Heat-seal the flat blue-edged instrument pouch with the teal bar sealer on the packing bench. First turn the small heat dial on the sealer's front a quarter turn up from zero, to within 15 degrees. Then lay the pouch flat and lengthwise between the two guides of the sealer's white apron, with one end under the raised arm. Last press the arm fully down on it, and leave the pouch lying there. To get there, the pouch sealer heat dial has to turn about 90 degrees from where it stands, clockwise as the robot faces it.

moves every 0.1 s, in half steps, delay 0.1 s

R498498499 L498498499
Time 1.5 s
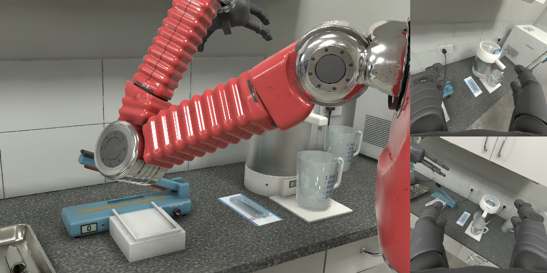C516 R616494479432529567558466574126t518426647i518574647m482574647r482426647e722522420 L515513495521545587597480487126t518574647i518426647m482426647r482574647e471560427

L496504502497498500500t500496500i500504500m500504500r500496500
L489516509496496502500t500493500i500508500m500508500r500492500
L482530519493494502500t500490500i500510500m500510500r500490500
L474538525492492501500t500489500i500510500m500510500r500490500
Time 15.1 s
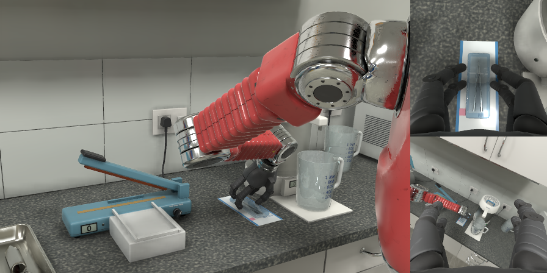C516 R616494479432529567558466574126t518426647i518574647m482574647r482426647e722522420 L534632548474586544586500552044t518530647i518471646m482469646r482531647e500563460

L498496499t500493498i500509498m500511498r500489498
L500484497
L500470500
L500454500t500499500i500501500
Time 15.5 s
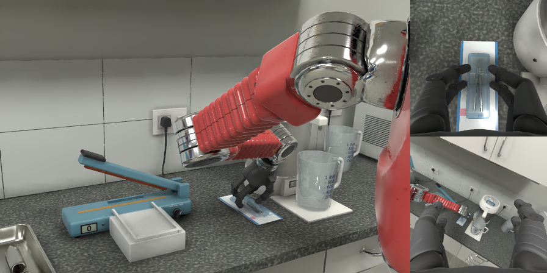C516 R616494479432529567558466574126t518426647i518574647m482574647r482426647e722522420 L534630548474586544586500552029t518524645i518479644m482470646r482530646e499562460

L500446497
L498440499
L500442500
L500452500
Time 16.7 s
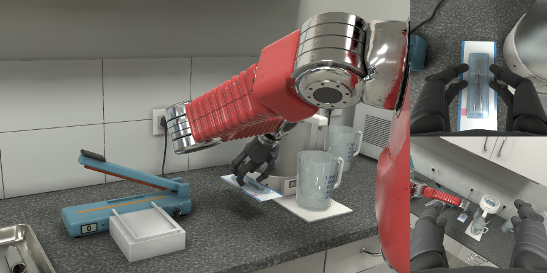C516 R616494479432529567558466574126t518426647i518574647m482574647r482426647e722522420 L534615547474586544586500552037t518527647i518474646m482471647r482530647e495556461

L480496452500502500500
L473496439m500506499r500494499
L465496424500504500500r500493499
L458496413m500507499
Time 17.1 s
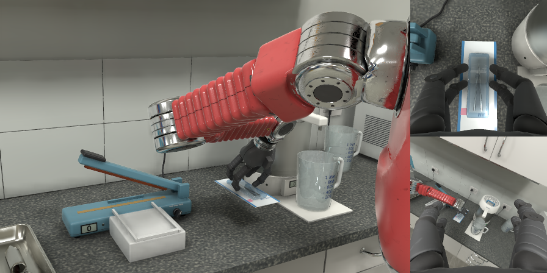C516 R616494479432529567558466574126t518426647i518574647m482574647r482426647e722522420 L528614535475586544587500550038t518527647i518473646m482471647r482529648e484553453

L448498410r500493498
L435498412497502500500m500508499r500492498
L425498422m500508498
L416498430m500509498r500492498
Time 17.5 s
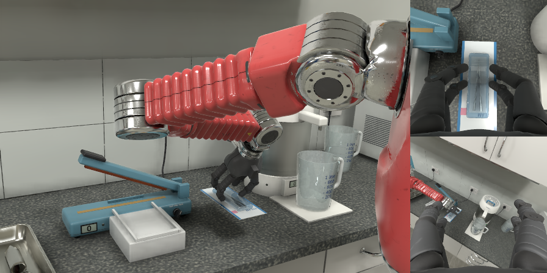C516 R616494479432529567558466574126t518426647i518574647m482574647r482426647e722522420 L515614517475586544587500549038t518527647i518473646m482471648r482529647e469542441

L409498440500500500500
L404496446m500509498r500491498
L403498451
L401498454m500510497r500491497
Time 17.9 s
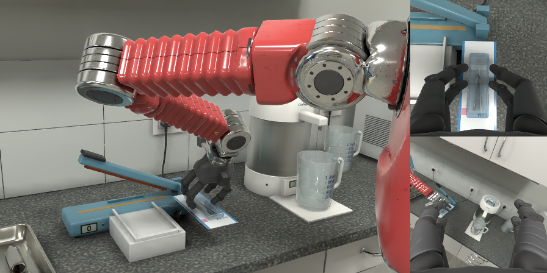C516 R616494479432529567558466574126t518426647i518574647m482574647r482426647e722522420 L495614506475586545587500549038t518527647i518473646m482471647r482528647e460521431

L402500458r500490497
L401500462m500510497
L410502474m500510497
L421502489
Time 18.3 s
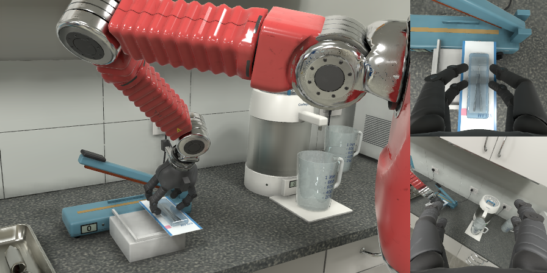C516 R616494479432529567558466574126t518426647i518574647m482574647r482426647e722522420 L475615498475586545587500548038t518527647i518473646m482472647r482528647e458505425

L437500507m500511497r500489497
L454500521
L468500526
L478500523
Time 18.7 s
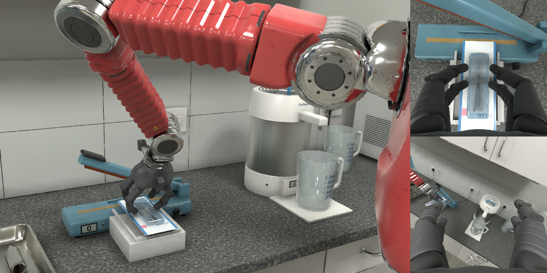C516 R616494479432529567558466574126t518426647i518574647m482574647r482426647e722522420 L464616502475586544587500549038t518527647i518473646m482472646r482528646e458504425

L488498514r500489498
L496496505m500511498
hold
Lm500512498r500488498
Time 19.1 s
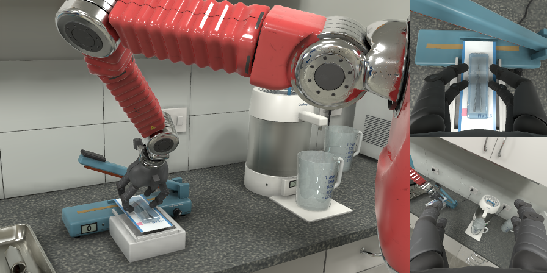C516 R616494479432529567558466574126t518426647i518574647m482574647r482426647e722522420 L463616504475586544587500549038t518527647i518473646m482472647r482528647e458504425

L500498500
L497502503r500488497
L495508506m500512497
L493512505
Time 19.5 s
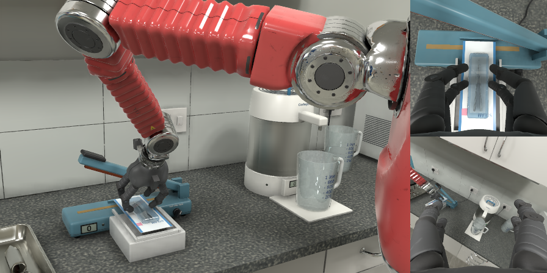C516 R616494479432529567558466574126t518426647i518574647m482574647r482426647e722522420 L462617504475586544587500549038t518527647i518473646m482473647r482527647e458506426

L495512503
L497512500
L500510500
L501506498
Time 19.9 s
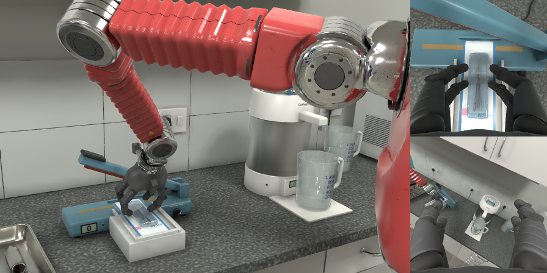C516 R616494479432529567558466574126t518426647i518574647m482574647r482426647e722522420 L462620505475586544587500549038t518527647i518473646m482473647r482527647e458509426

hold
hold
L498500499t500502500i500498500m500511497r500490497
Lt500505500i500495500m500506497r500495498
Lt500508500i500491500m500502498r500499498
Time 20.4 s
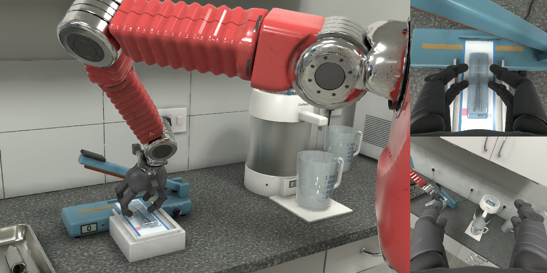C516 R616494479432529567558466574126t518426647i518574647m482574647r482426647e722522420 L462620505475586544587500549041t518529647i518472646m482473646r482527646e458509426

L501498498t500510500i500490500m500497498r500504499
Lt500507500m500495499r500505499
Lm500494500r500507500
L498488499m500493501r500507501
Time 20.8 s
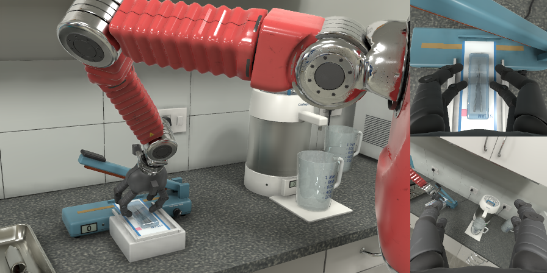C516 R616494479432529567558466574126t518426647i518574647m482574647r482426647e722522420 L462620505475586544587500549059t518538647i518463646m482469645r482532645e458509426

L500478497m500493502r500506501
L501468496r500504501
L502468494
L501476498
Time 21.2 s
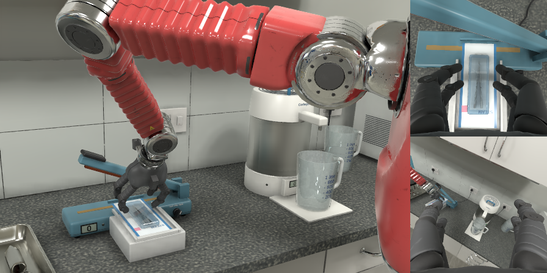C516 R616494479432529567558466574126t518426647i518574647m482574647r482426647e722522420 L462615504475586544587500549060t518538647i518462646m482462647r482538646e458504425

L500490500
hold
hold
L495484496t500498500i500502500m500502500r500498500
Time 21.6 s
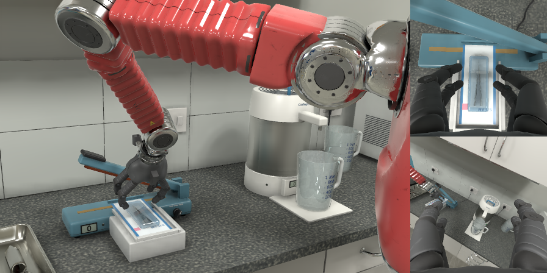C516 R616494479432529567558466574126t518426647i518574647m482574647r482426647e722522420 L462614505475586544587500549060t518538647i518462646m482462647r482538646e459503425

L491468492t500495500i500505500m500505500r500495500
L486448491t500495500
L483434489t500495500i500505500m500505500r500495500
L477416486t500495500i500505500m500505500r500495500
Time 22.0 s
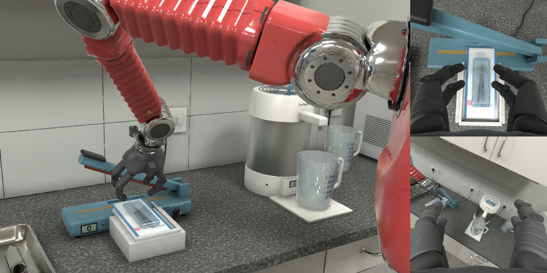C516 R616494479432529567558466574126t518426647i518574647m482574647r482426647e722522420 L459604503475586544587500549051t518533647i518467646m482466647r482534647e460494422

L470406486t500495500i500505500m500505500r500495500
L464402491t500495500i500505500m500506500r500495500
L459408502t500495500i500505500m500506500r500495500
L453426518t500495500i500505500m500506500r500495500
